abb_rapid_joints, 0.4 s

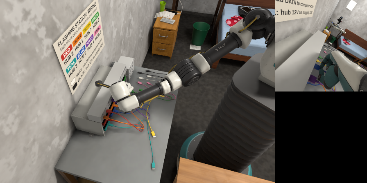R joints 49 20 34 -22 -105 134, 467 -535 945, 5 -18 -98, -87 -49 4, 0, tips 15 38 106, 19 52 109, 7 45 63, -10 43 56, -22 42 51. Torso joints 438. Base. Camera 865 12 1768, -45 -47 -76, -72 69 0
MoveAbsJ [49.4,20.1,33.8,-22.2,-105.5,133.9], vmax, fine, tool0;
g_MoveTo 0.0;
Set_thumb [15.2,38.4,106.4];
Set_index [18.9,52.0,109.2];
Set_middle [6.7,44.8,62.8];
Set_ring [-10.2,43.3,56.1];
Set_little [-22.4,41.6,50.8];
Set_torso [438.0];
Set_base [0.0,0.0,0.0];

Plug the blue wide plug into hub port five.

MoveAbsJ [49.2,21.3,35.0,-19.5,-104.4,133.5], vmax, fine, tool0;
Set_thumb [20.8,58.7,92.8];
Set_index [24.2,31.8,92.2];
Set_middle [6.6,44.8,62.9];
Set_ring [-10.3,43.4,56.0];
Set_little [-22.1,41.5,50.9];
Set_base [-0.1,0.1,0.0];
